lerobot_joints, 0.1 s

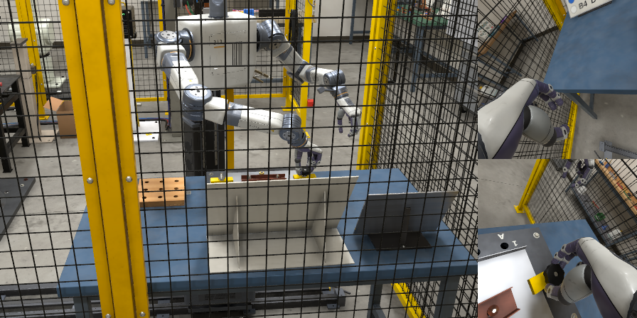R joints 70 9 -91 64 105 -54 -59, 535 93 92, 0 0 -100, -22 98 0, 33, tips 16 22 124, 24 70 125, 6 70 125, -10 40 65, -21 39 58. L joints -34 44 25 129 38 -65 27, 373 412 121, 1 -7 -100, -98 -21 0, 35, tips 15 -22 124, 24 -72 125, 6 -72 125, -10 -40 66, -22 -39 59. Torso joints 799. Base. Camera 1895 -934 910, -79 44 -42, 49 87 0
{"right_j1.pos": 69.7, "right_j2.pos": 8.9, "right_j3.pos": -91.0, "right_j4.pos": 64.2, "right_j5.pos": 105.3, "right_j6.pos": -54.3, "right_j7.pos": -59.0, "right_grip.pos": 35, "right_thumb_x.pos": 15.9, "right_thumb_y.pos": 21.6, "right_thumb_z.pos": 124.3, "right_index_x.pos": 23.9, "right_index_y.pos": 69.8, "right_index_z.pos": 125.5, "right_middle_x.pos": 6.3, "right_middle_y.pos": 70.3, "right_middle_z.pos": 125.1, "right_ring_x.pos": -9.7, "right_ring_y.pos": 40.0, "right_ring_z.pos": 64.6, "right_little_x.pos": -21.3, "right_little_y.pos": 39.3, "right_little_z.pos": 58.2, "left_j1.pos": -33.9, "left_j2.pos": 44.3, "left_j3.pos": 25.2, "left_j4.pos": 129.1, "left_j5.pos": 38.3, "left_j6.pos": -65.1, "left_j7.pos": 26.7, "left_grip.pos": 37, "left_thumb_x.pos": 14.6, "left_thumb_y.pos": -21.9, "left_thumb_z.pos": 124.0, "left_index_x.pos": 24.0, "left_index_y.pos": -72.1, "left_index_z.pos": 124.9, "left_middle_x.pos": 6.1, "left_middle_y.pos": -72.0, "left_middle_z.pos": 124.8, "left_ring_x.pos": -10.0, "left_ring_y.pos": -40.2, "left_ring_z.pos": 65.7, "left_little_x.pos": -21.6, "left_little_y.pos": -39.3, "left_little_z.pos": 59.4, "t1.pos": 798.5, "forward.pos": 0.0, "left.pos": 0.0, "turn_left.pos": 0.0}

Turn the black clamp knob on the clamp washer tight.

{"right_j1.pos": 69.7, "right_j2.pos": 9.2, "right_j3.pos": -91.2, "right_j4.pos": 64.8, "right_j5.pos": 104.8, "right_j6.pos": -53.6, "right_j7.pos": -57.6, "right_grip.pos": 18, "right_thumb_x.pos": 17.9, "right_thumb_y.pos": 54.6, "right_thumb_z.pos": 113.3, "right_index_x.pos": 22.1, "right_index_y.pos": 53.9, "right_index_z.pos": 120.5, "right_middle_x.pos": 5.5, "right_middle_y.pos": 55.4, "right_middle_z.pos": 119.3, "right_ring_x.pos": -9.8, "right_ring_y.pos": 39.9, "right_ring_z.pos": 61.6, "right_little_x.pos": -20.3, "right_little_y.pos": 39.3, "right_little_z.pos": 55.2, "left_j1.pos": -34.0, "left_j2.pos": 44.2, "left_j3.pos": 25.2, "left_j4.pos": 129.1, "left_j5.pos": 38.4, "left_j6.pos": -65.0, "left_j7.pos": 26.7, "left_grip.pos": 36, "left_thumb_x.pos": 14.5, "left_thumb_y.pos": -21.5, "left_thumb_z.pos": 124.0, "left_index_x.pos": 23.9, "left_index_y.pos": -72.1, "left_index_z.pos": 124.9, "left_middle_x.pos": 6.1, "left_middle_y.pos": -72.1, "left_middle_z.pos": 124.8, "left_ring_x.pos": -10.1, "left_ring_y.pos": -40.2, "left_ring_z.pos": 65.8, "left_little_x.pos": -21.4, "left_little_y.pos": -39.2, "left_little_z.pos": 59.7, "t1.pos": 798.5, "forward.pos": 0.0, "left.pos": 0.0, "turn_left.pos": 0.0}
